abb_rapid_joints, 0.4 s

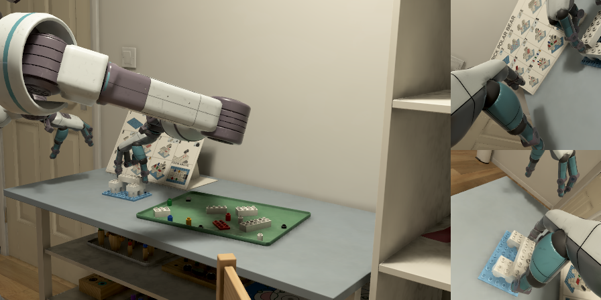R joints 91 49 -78 103 90 -53 -32, 675 -98 68, 0 0 -100, 19 98 0, 64, tips 21 0 154, 21 114 155, 9 56 79. L joints 77 52 -67 129 13 -74 40, 679 148 142, 40 26 -88, -84 48 -24, 119, tips 22 14 152, 30 -130 154, 6 -130 154. Torso joints 429. Camera -1048 -1081 567, 92 34 -20, 35 -94 3
T_ROB_R: MoveAbsJ [91.5,48.8,-78.2,103.3,90.0,-52.9,-32.4], vmax, fine, tool0;
T_ROB_R: g_MoveTo 64.2;
T_ROB_R: Set_thumb [21.1,0.3,153.6];
T_ROB_R: Set_index [21.1,114.2,154.9];
T_ROB_R: Set_middle [8.9,55.6,78.8];
T_ROB_L: MoveAbsJ [76.9,52.0,-66.7,129.4,12.9,-73.8,39.7], vmax, fine, tool0;
T_ROB_L: g_MoveTo 119.0;
T_ROB_L: Set_thumb [21.6,13.5,151.9];
T_ROB_L: Set_index [29.9,-129.7,153.6];
T_ROB_L: Set_middle [5.8,-130.2,154.5];
Set_torso [429.2];

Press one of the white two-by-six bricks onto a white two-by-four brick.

T_ROB_R: MoveAbsJ [92.4,49.2,-77.2,103.7,92.5,-55.3,-35.0], vmax, fine, tool0;
T_ROB_R: g_MoveTo 74.5;
T_ROB_R: Set_thumb [21.1,-8.5,153.6];
T_ROB_R: Set_index [21.1,123.0,154.9];
T_ROB_R: Set_middle [8.9,54.6,84.8];
T_ROB_L: MoveAbsJ [76.8,52.0,-66.7,129.5,12.8,-73.8,39.7], vmax, fine, tool0;
